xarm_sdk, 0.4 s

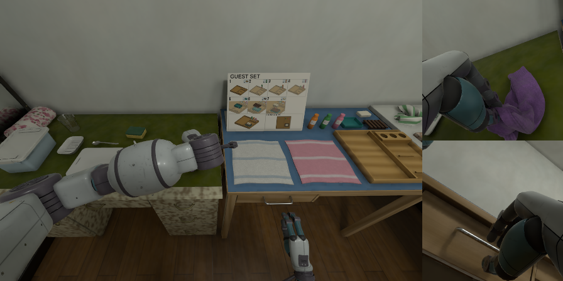R 465 -312 657, 97 1 -24, 24 0 97, 26, tips 21 35 153, 30 81 154, 5 81 154. L 666 72 858, 20 11 -97, -85 -47 -23, 0, tips 18 -45 153, 30 -62 155, 6 -65 156. Base. Head 0 46. Camera 216 0 1394, 70 0 -72, 0 -100 0
right.set_servo_cartesian([465.1, -311.6, 656.5, 103.9, -0.1, 90.5])
right.set_gripper_position(186)
right.move_thumb(21.5, 34.5, 153.1)
right.move_index(29.7, 81.1, 154.5)
right.move_middle(5.4, 80.9, 154.1)
left.set_servo_cartesian([666.4, 71.5, 857.9, -166.8, -0.3, -61.0])
left.set_gripper_position(0)
left.move_thumb(18.0, -45.0, 153.4)
left.move_index(30.4, -62.3, 154.8)
left.move_middle(5.7, -65.0, 155.7)
base.move(0.0, 0.0, 0.0)
head.move(-0.1, 45.8)

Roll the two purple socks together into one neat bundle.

right.set_servo_cartesian([465.2, -311.7, 656.5, 103.9, -0.1, 90.5])
right.move_thumb(21.8, 35.1, 153.2)
right.move_index(29.6, 81.6, 154.1)
right.move_middle(5.8, 81.6, 154.8)
left.set_servo_cartesian([610.5, 60.2, 811.4, -162.4, -0.1, -62.8])
left.move_thumb(24.0, -73.3, 142.9)
left.move_index(28.0, -42.9, 146.3)
left.move_middle(6.6, -54.3, 150.3)
